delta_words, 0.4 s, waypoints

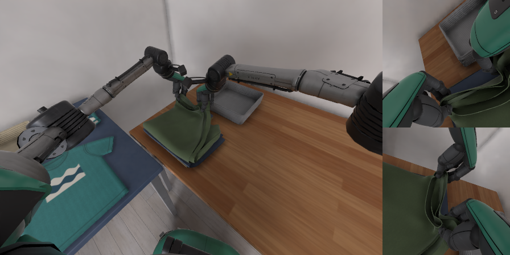R 38 395 457, 4 99 -14, -34 14 93, 0, tips 21 49 121, 22 65 127, 4 51 123, -13 53 122, -28 54 109. L -71 392 543, -10 99 -12, -60 -15 -79, 1, tips 13 -43 122, 24 -58 125, 5 -59 126, -12 -52 122, -28 -54 110. Base. Head 17 40. Camera 1278, -3 74 67, 100 4 0

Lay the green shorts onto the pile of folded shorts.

R right 7 down 14 away 5 tipnear 2 cw 2 tipleft 3t498521488i499477492m500498499r500500500l500500500 L right 5 down 13 away 9 tipnear 3 tipleft 3 close 1t505473486i496518492m500512495r500500500l500500500
